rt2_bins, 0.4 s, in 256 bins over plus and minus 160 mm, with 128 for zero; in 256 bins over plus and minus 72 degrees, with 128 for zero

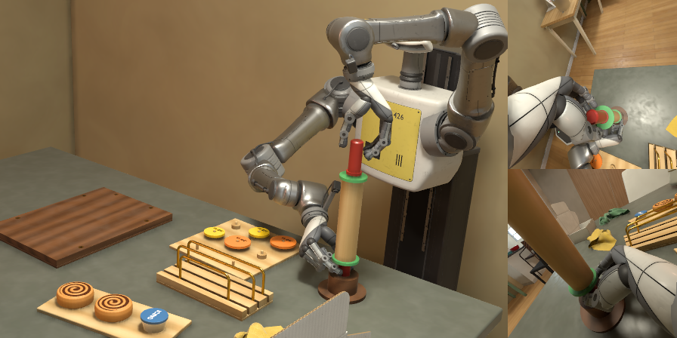R 621 338 62, -14 87 -47, 99 14 -3, 14, tips 15 28 134, 17 66 136, 7 49 68, -11 47 60. L 616 342 350, 28 -20 -94, 76 -55 35, 42, tips 14 -22 134, 25 -80 136, 7 -80 135, -11 -80 132. Base. Camera 1722 1374 822, -59 -73 -34, -79 61 5

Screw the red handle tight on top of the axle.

0 128 128 128 128 128 128 255 128 128 128 128 128 128 128 128 128 128 128 128 128 128 129 128 128 128 228 130 118 128 127 140 127 128 139 128 128 139 128 128 128 128
